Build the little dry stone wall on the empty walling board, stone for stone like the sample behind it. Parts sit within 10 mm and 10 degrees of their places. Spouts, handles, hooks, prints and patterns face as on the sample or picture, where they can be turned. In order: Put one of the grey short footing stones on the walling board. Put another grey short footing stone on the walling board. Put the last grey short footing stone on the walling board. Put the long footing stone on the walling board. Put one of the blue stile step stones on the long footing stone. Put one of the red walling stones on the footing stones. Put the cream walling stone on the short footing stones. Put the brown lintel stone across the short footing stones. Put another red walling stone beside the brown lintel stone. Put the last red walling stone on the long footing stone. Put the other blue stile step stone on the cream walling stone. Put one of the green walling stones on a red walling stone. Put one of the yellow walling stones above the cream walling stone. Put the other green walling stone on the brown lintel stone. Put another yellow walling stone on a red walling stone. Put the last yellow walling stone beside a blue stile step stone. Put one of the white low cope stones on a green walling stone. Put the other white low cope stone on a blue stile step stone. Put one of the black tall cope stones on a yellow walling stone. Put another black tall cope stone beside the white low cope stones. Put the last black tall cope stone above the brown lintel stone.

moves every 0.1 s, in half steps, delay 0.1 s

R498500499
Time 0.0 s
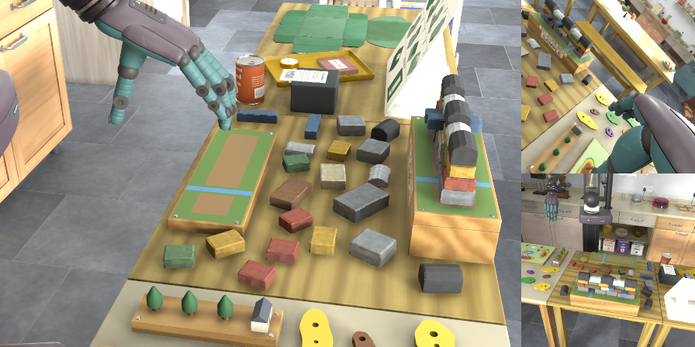C530 R475579419500600500600500507096t515488623i521606624m504606625r487607622l472604602e393489471

hold
Ri501500500r500489501l500498501
Ri502500500m501500500r500458494l502476507
R499498502i502500500m502500500r502437467l506446496
Rm502500500r503450448l507439468
Rl505462455
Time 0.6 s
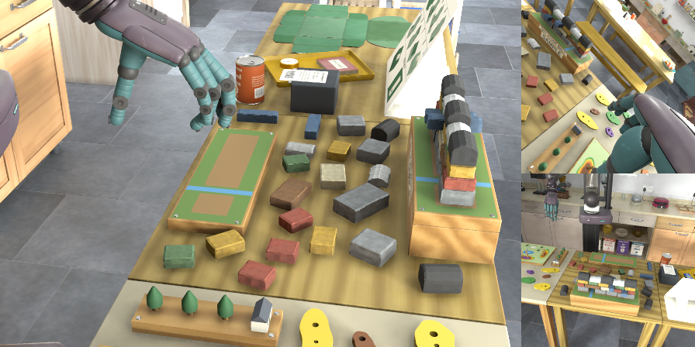C530 R475579419500600500600500507096t515488623i523605624m505606625r488549602l476562605e393489471

Rl501489465
Rl500501487
Rr500501495l501500495
Rl501501496 B502503500
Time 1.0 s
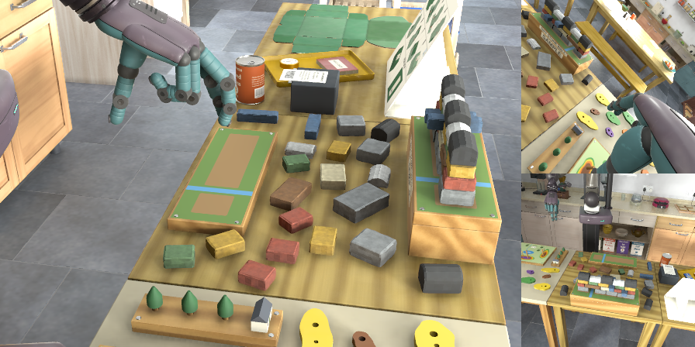C530 R475579419500600500600500507096t515488623i523606624m506606625r490539570l478538563e393489471

Rr500500498l501500498 B506511500
Rr500500499l500501499 B512522500
B518534501
B524543501
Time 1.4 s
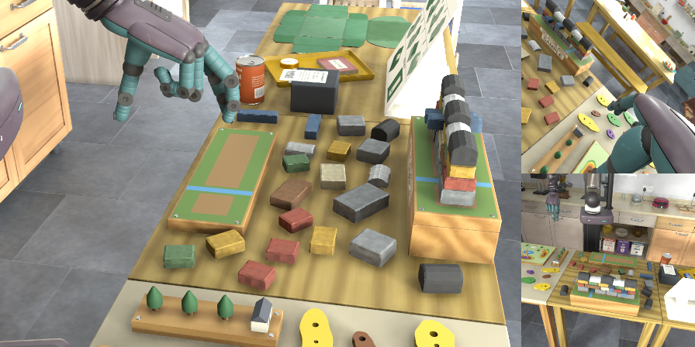C530 R477578424500600500600500507096t515488623i523606624m506606625r490540567l479539560e396489479

B528550501
B531555500
B532558501
B532559501
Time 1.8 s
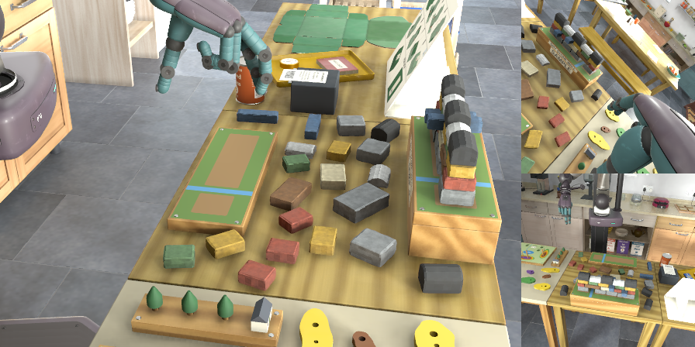C530 R488579447500600500600500507096t515488623i523606624m506606625r490540566l479539560e407489502

B531557501
B529553500
B526547500
B521539501
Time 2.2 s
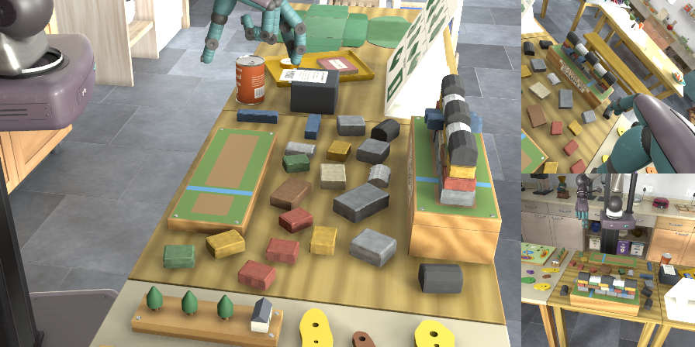C530 R499579472500600500600500507096t515488623i523606624m506606625r490540566l479539560e418489526

B516529501
B510517500
B504507500
hold
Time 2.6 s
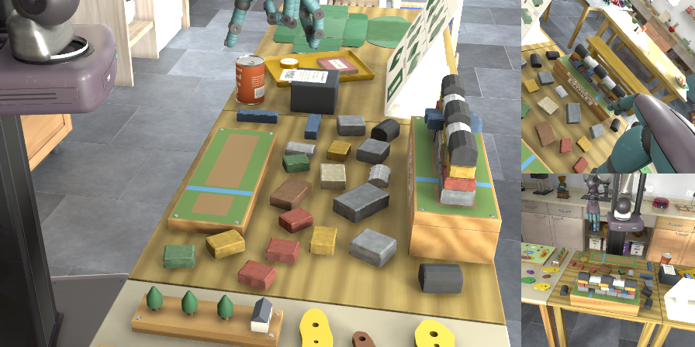C530 R505578483500600500600500507096t515488623i523606624m506606625r490540566l479539560e422489535

hold
hold
hold
hold
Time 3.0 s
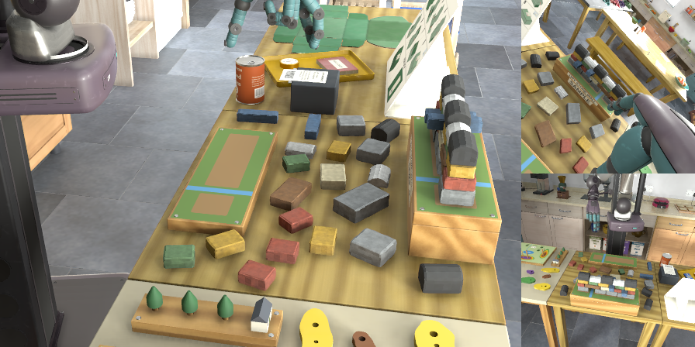C530 R504579483500600500600500507096t515488623i523606624m506606625r490540566l479539560e422489534

hold
hold
R507506495500498500500t500506501i500491501m500493500
R517514489500496500500t500512501i500487501m500488500
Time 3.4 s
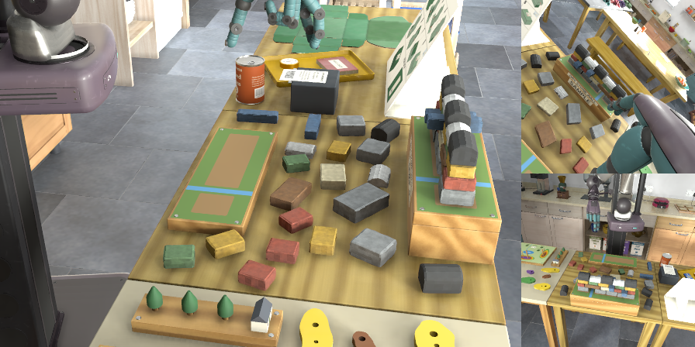C530 R505579483500600500600500508096t515489623i523603625m506605625r490540566l479539560e422489534

R531536482498488499500t500508501i501493500m500488500
R542558475497480497500t500506500i501496500m500495500
R551582470495470496500t500503500i500498500
R558602465493462496500t500513501i499493501m500495500r500500498l500500498
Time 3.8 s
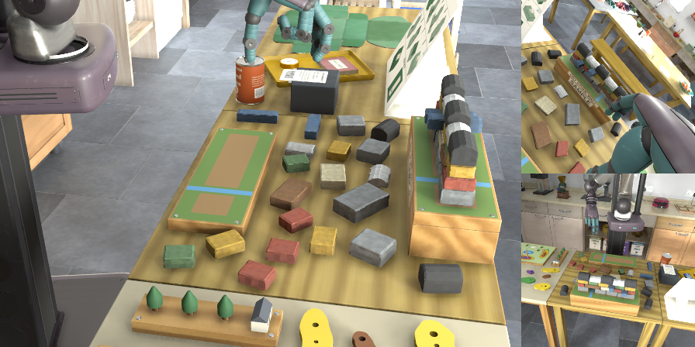C530 R511586479500600499599500517079t515499624i524593625m506594625r490540566l479539560e435492531

R562612463493458496500t500505501i500497500m500497500r500500499l500500499
R563618462494456495500t500499500i500501500m500499500r500500501
R562618461494456495500r500500501l500500501
R562620461494454495500
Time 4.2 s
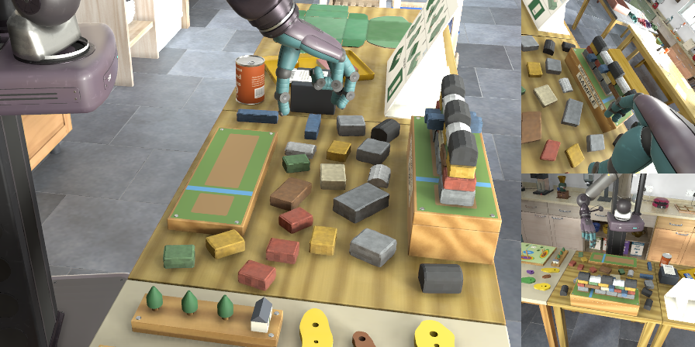C530 R521605473503600496592499540074t515503625i524592626m506592625r490540566l479539559e454503520

R562618461492454494500
R563618462492454494500
R565616463492456494500e573610420
R565614463494456495500e566616425
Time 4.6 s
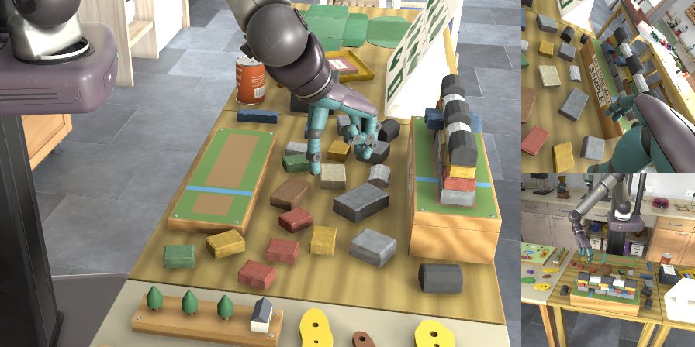C530 R532624467507600493579499562076t515501625i524592626m506592625r490540566l479539560e469519507

R561602465494460495500e555612434
R553586469495466496500e545604446
R542564475495476496500
R530542483
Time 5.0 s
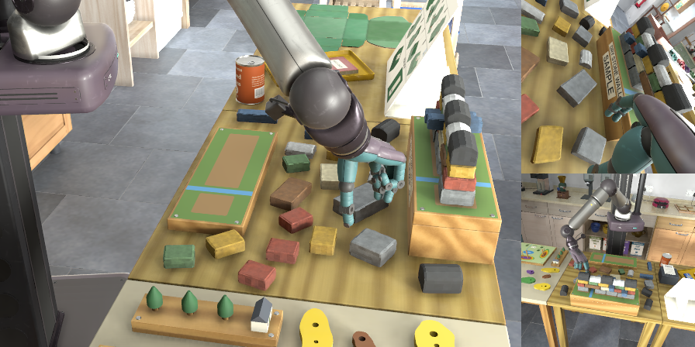C530 R542639462510599492565499576076t515501625i524592626m506592625r490540566l479539560e477536498

R517522489
R507508495498498499500
hold
hold
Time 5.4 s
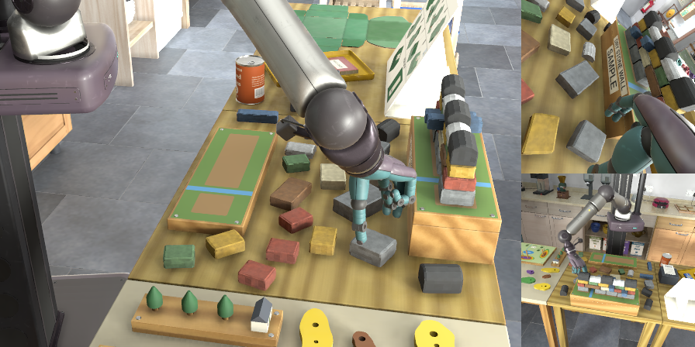C530 R544642460511599491562500578076t515501625i524592626m506592625r490540566l479539560e478540496

hold
hold
hold
R497496503
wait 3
R496516502t500504500i500496500m500495500
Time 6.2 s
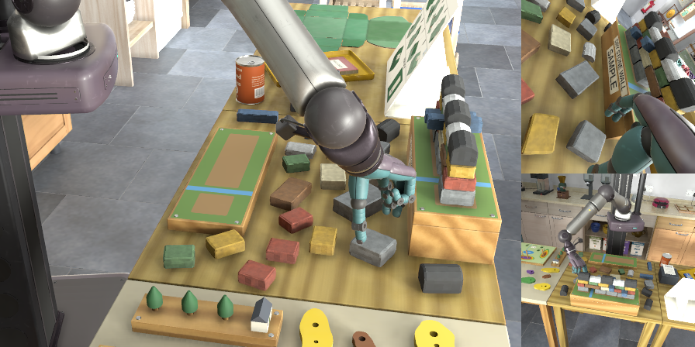C530 R544642460511599491562500578076t515501625i524592626m506592625r490540566l479539560e478539496

R495534503
R495552503t500504500i500496500m500495500
R495556503t500504500i500496500m500495500
R496548502500498500500t500504500i500496500m500495500
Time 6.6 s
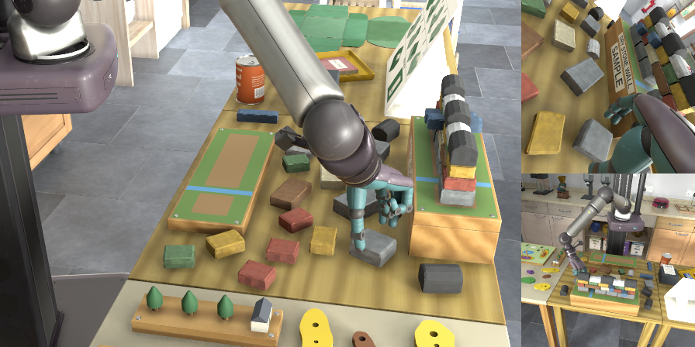C530 R543648461511599491562500578065t515506625i523587626m506586625r490540566l479539560e479543495

R496538502t500504500i500496500m500495500
R499522502t500504500i500496500m500495500
R499510502500500500500t500504500i500496500m500495500
Rt500504500i500495500m500495500
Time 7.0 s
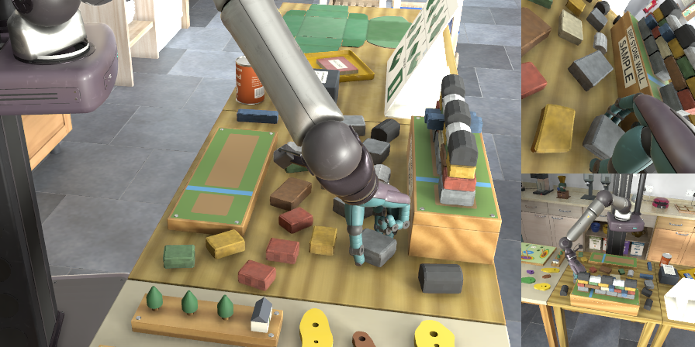C530 R543653461511599492562500579055t515511625i523582626m506579625r490540566l479539560e480547494

Rt500504500i500495500m500495500
Rt500504500i500495500m501500500
Rt500504500i500495500m500501500
R497490500t500499500i500495500
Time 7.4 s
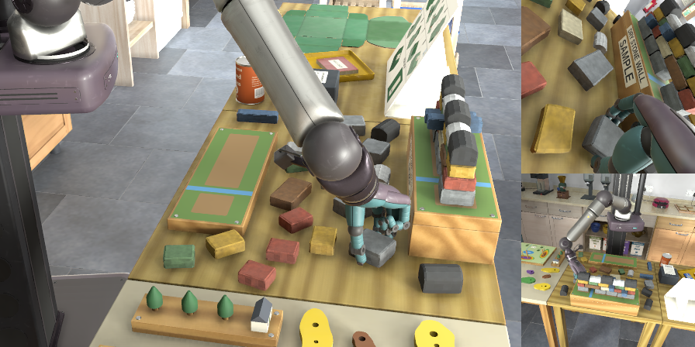C530 R543654461511599492562500579048t515514625i524577626m506578626r490540566l479539560e480547494

R496478502t500506499i500497499m500495499
R490460505500506500500t501519496i499492498m500490497r500500497l500500498
R477440512500516500500t502531493i499487497m500485496l501500497
R458432522500528500500t503532492i499485497m499485495r500500497
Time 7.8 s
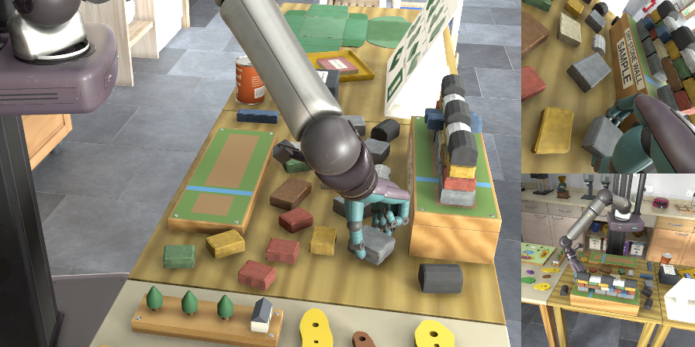C530 R542649461511599491564500577044t515516624i524576625m506576625r490540564l479539558e479542496

R433436533500538500500t503532492i499483497m499483495r500500497l501501497e456390539
R414448540500546500500r500500497
R400464547500550500500r500500497l500500498
R395478550500552500500r500500497l500500498
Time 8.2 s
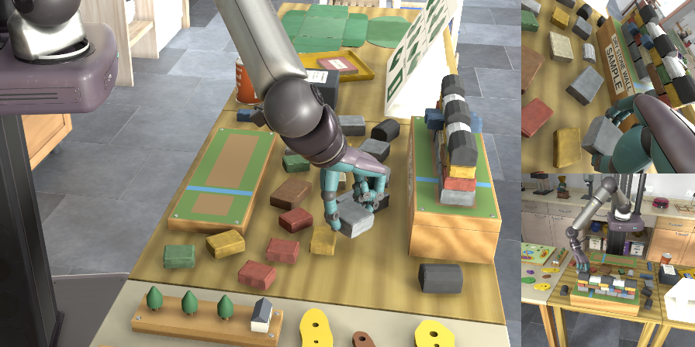C530 R530640466509599489580500560044t515516624i524575625m506575625r490540560l479540555e472525502

R394488552500552500500
R394496552502552501500t502533491m500485495r500501497l500501498
R392502550500550503500
R392506550500550503500
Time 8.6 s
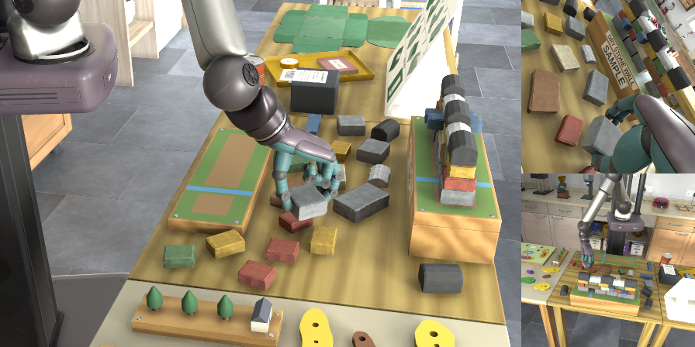C530 R514639474506599487594499534044t515516624i524575625m506575625r491541557l479541552e463513507

R392510550499552502500r499501499l500501499
R392512550500552500500
R392514550500552500500
R397514544502550501500i498484496r500502499
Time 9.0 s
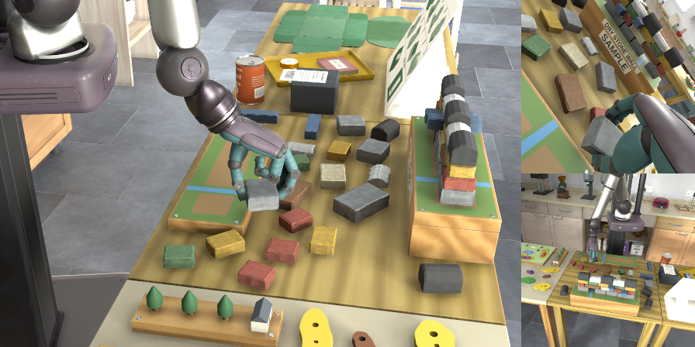C530 R496641482502599486600499507044t515516624i524575625m507575625r490541556l478542552e458508512

R408512540500544503500
R425510531499536502500
R442508525499524502500
R460504516500514500500
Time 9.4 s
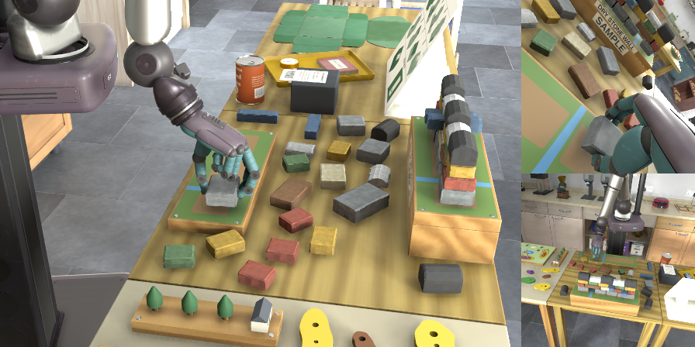C530 R483644488498599486599500485044t515516624i524575625m507575625r490543556l478542551e460507517

hold
hold
R496498502
hold
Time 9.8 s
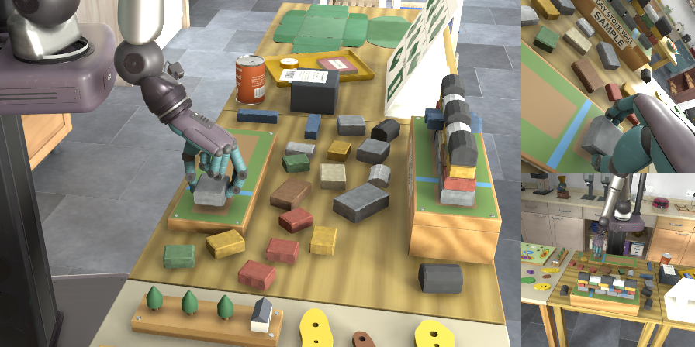C530 R481644489497599487598500482044t515516624i524575625m507575625r490543556l478542551e460507517

hold
R500508503498502499500
R500518503496502499500
R500522503
R499520502497502497500
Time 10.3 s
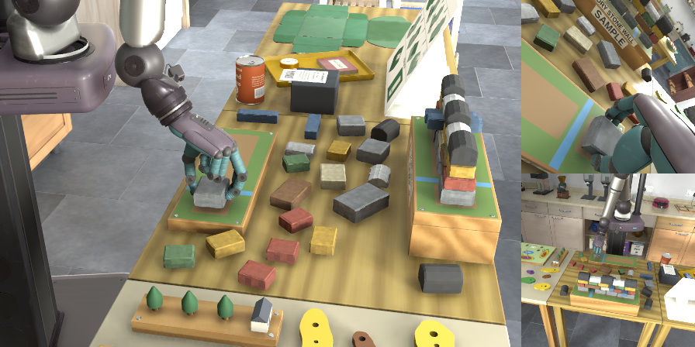C530 R481646489498599485598500482044t515516624i524575625m507575625r490543556l478542551e464510518

hold
R497506500
R497502500500500500500
Rt504532491
hold
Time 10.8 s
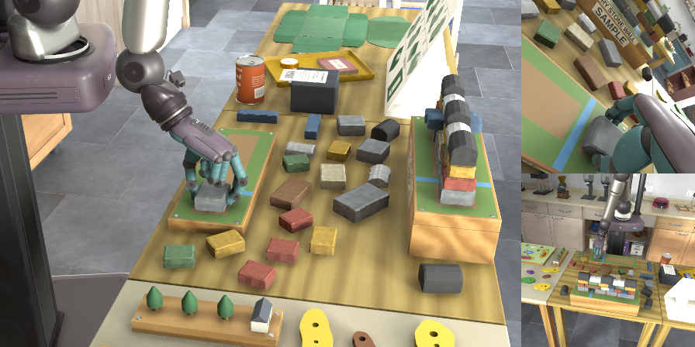C530 R481648489498599485598499481044t515516624i524575625m507575625r490543556l478542551e466512518

hold
Rt502517497i499492498m500492498
R497500500t499500500i500500501m500499500
Rt500498500i500502500m500502500
R497496500t500496500i500504500m500504500
R497486500t500491500i500510500m500510500r500499502l500499502
R502470501t500482500i500519500m500520500r500497503l500498504
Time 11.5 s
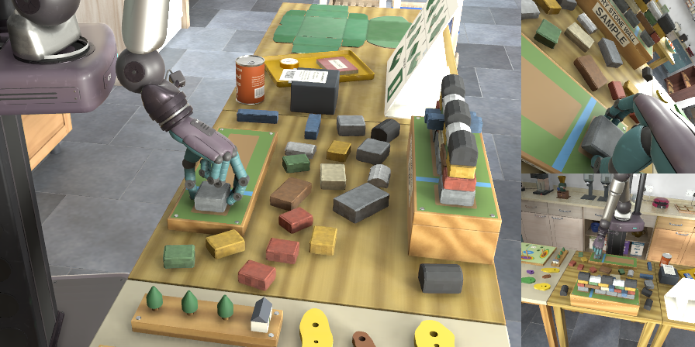C530 R481647489498599485598499481051t515513624i524579626m507579625r490543556l478542551e465511518

R514452509500492500500t500487500i500515500m500515500r500499505l500499503
R530440520502484501500i500508499m500508500r500499503l501498503
R553442537504472501500t500499500r500500502l501498503
R574452549504464501500r500500502l501499503
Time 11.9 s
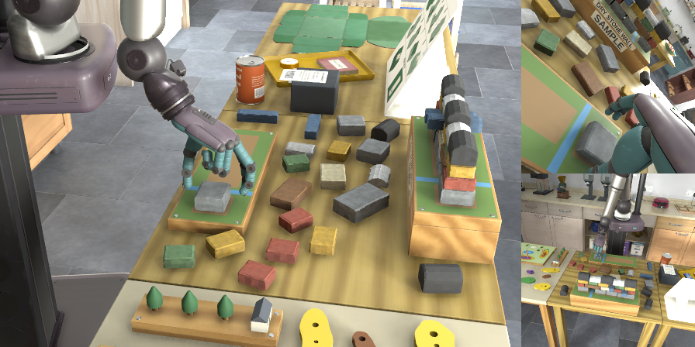C530 R484640491499599485599499486082t515498624i524595625m507595625r490541561l478539556e456503521

R587468558506456502500t500501500r500500502
R595480562506454502500r500500502
R595490564506452502500i500499500r500500502l500500501
R596498566506452502500r500500502l500500501
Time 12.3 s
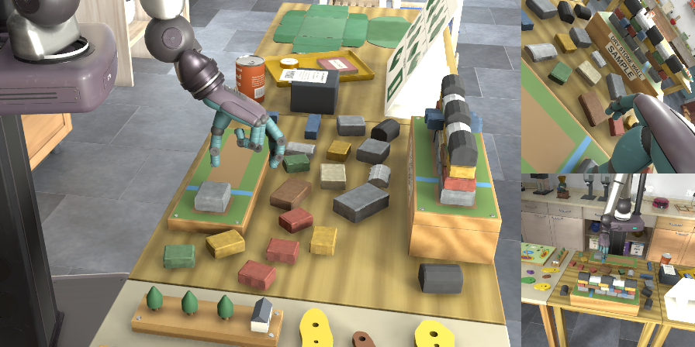C530 R497635500500599488600501509081t515499624i524595625m507595625r490541563l479539558e451500521

R598504567506452502500r500500502
R596508566506452502500l500501501e537528481
R598510564506452502500r500499501
R596514566506452502500
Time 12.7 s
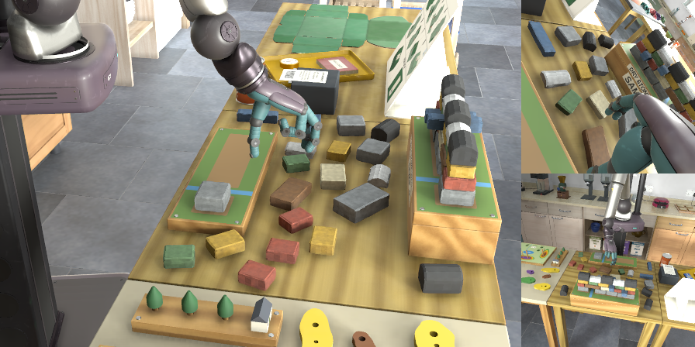C530 R513636511501600491594502535081t515499624i524595625m507595625r490541565l478539559e456504518

R596516566506452502500
R595516564506452502500
R594518566506452502500
R595518564506452502500
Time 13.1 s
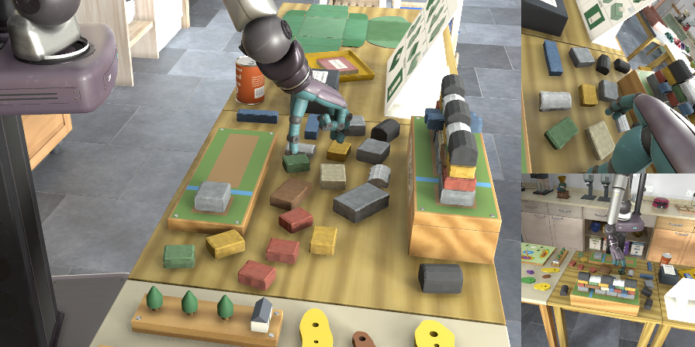C530 R529639522501600495581502559081t515499624i524595625m507595625r490540566l478539560e467512520

R595520564506452502500
R593518563506454502500
R586518559506458502500
R574514552504464501500
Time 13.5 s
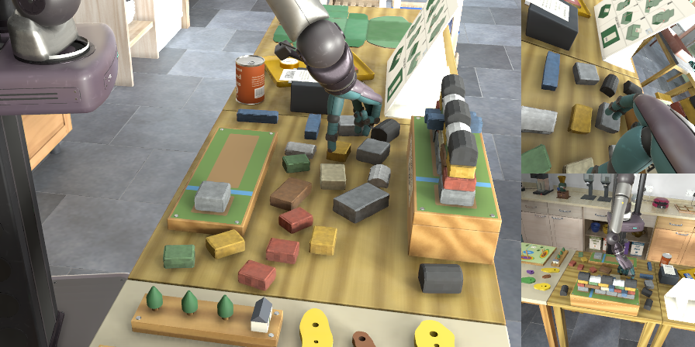C530 R545642533500600498563501578081t515499624i524595625m507595625r490540566l478539560e478523525

R557510541503474500500
R542506530503484500500
R526502516
hold
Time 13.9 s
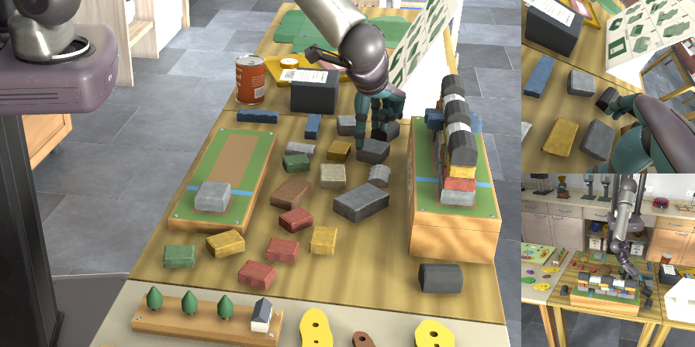C530 R554644539500600500551500586081t515499624i524595625m507595625r490540566l478539560e483530528

hold
hold
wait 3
R497500497
hold
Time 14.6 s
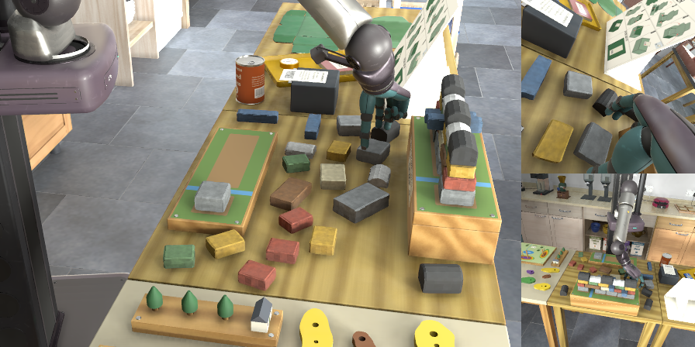C530 R555644540500600501550500586081t515499624i524595625m507595625r490540566l478539560e484530528

hold
hold
hold
R500512497498498499500t500505500i500494500m500495500
R500528497
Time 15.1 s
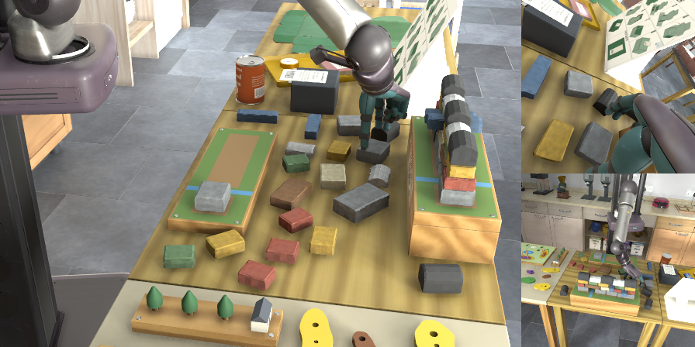C530 R555644540500600500550500587078t515500625i524593625m507594625r490540566l478539560e484531528

R501540498i500494500m500495500
R500544500t500504500i500494500m500495500
R498538499t500504500i500494500m500495500e515528489
R498528499t500504500i500494500m500495500e510522488
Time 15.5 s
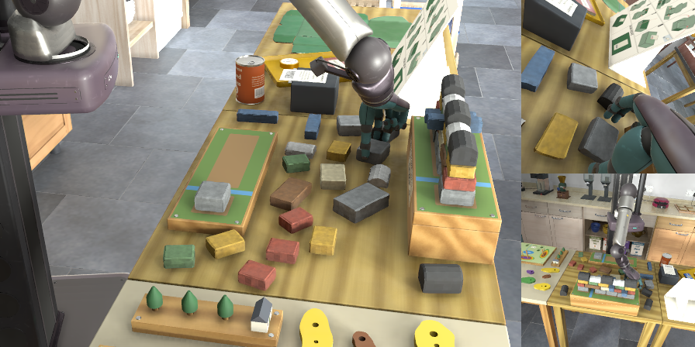C530 R555651539500600500550500587065t515506624i524584625m507587625r490540566l478539560e486535527

R498516499t500504500i500494500m500495500
Rt500504500i500495500m500495500
Rt500504500i499500500m500495500
Rt500504500i500501500m500495500
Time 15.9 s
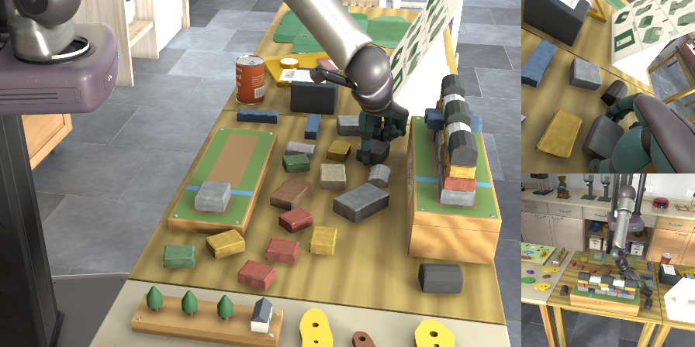C530 R555653539500600500550500587055t515510624i524580625m507581625r490540566l478539560e487536526

Rt500504500m500495500
R497500500t500501500i500499500m500499500
R497492500t501513499i499493500m500494499r500501499l501500499
R497480500t501525496i499487499m499488497r500500497l501500497
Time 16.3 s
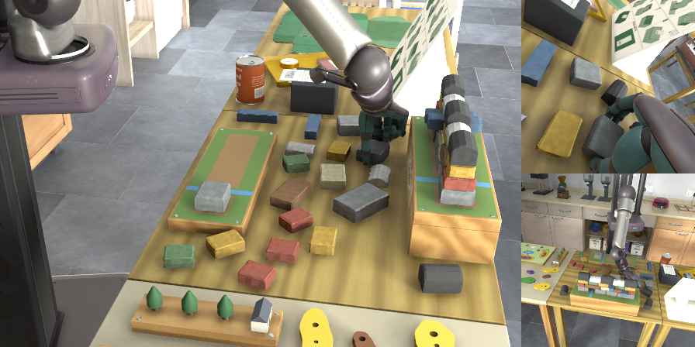C530 R555653539500600500550500587052t515512624i524579625m507579626r490540566l479539559e487536526

R490462499t502532493i499485498m499485496
R475444495500498500500m499485495r500500497l501500497
R447438489500492500500t502532492i499482497m500482495r500500497l500500498
R413444482500488500500r500500497l500500498
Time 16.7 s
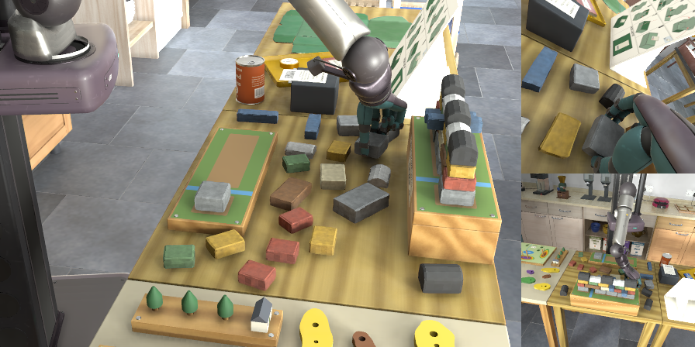C530 R552647539500600500549500587050t515514624i524579625m506579625r490540562l479540556e483530527

R387458476500484500500r500500497l500500498e447430476
R371474473500482500500
R364484472500480500500t503533492i498484497r500501497l500501498
R361492472500480500500
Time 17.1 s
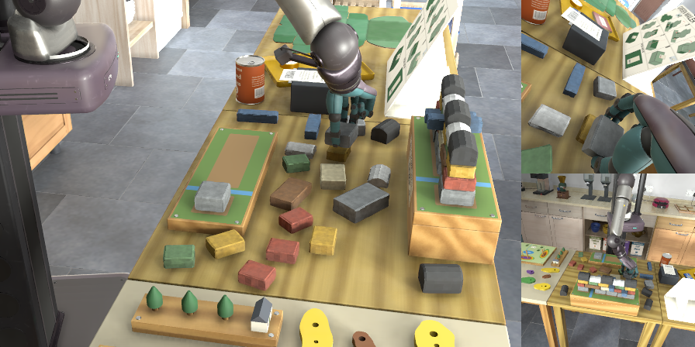C530 R534641534501600500540500592049t515513624i524578625m507578625r491540559l479540553e475519522

R363498473500480503500
R363502473500480503500m499483495r499501499l500501498e456466471
R363504473500480503500
R361506472500480500500
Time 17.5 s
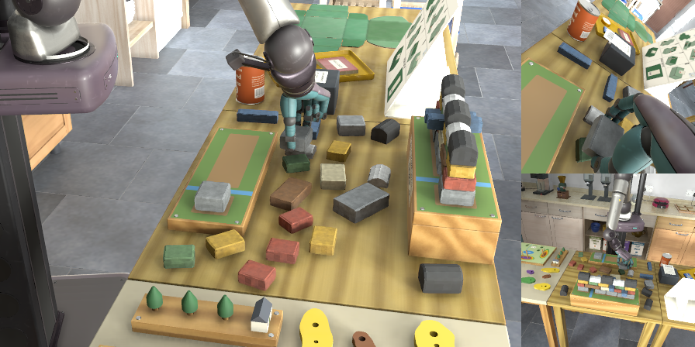C530 R512642530501600500530500595049t515513624i524578625m507578625r490541557l478541551e467513518

R370508474500482500500r500502499
R384508476500484500500
R408508482502488501500
R431504486502492501500
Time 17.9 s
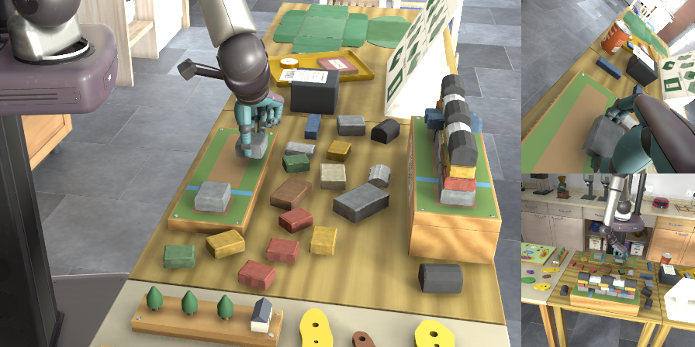C530 R493643526501600500521500598049t515513624i524578625m507578625r490543556l478541551e462510514

R455502491
R475500495499498502500
hold
hold
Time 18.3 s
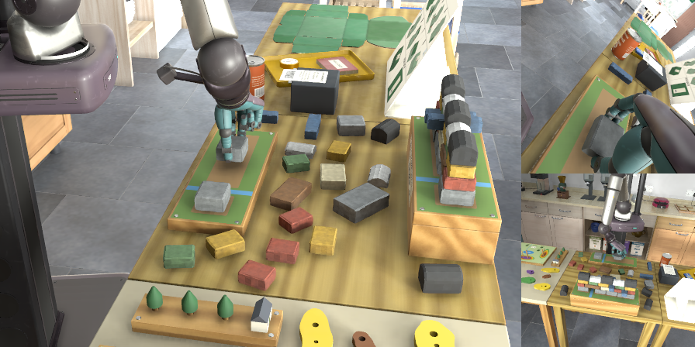C530 R487644525500600500519500598049t515513624i524578625m507578625r490543556l478541551e461509513

hold
R498508499
R498518499
R498524499
R498522499
